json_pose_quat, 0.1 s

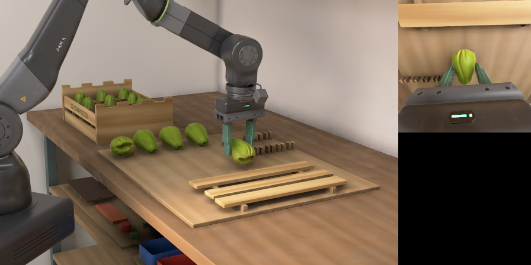R 396 -433 54, 1 2 -100, -82 57 0, 50. Camera -1004 -939 505, 88 38 -27, 40 -92 1
{"arm": {"position": [0.396, -0.433, 0.054], "rotation": [0.010, -0.465, 0.885, 0.004], "gripper": 0.050}}

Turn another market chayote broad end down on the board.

{"arm": {"position": [0.395, -0.435, 0.061], "rotation": [0.137, -0.448, 0.881, 0.073], "gripper": 0.046}}
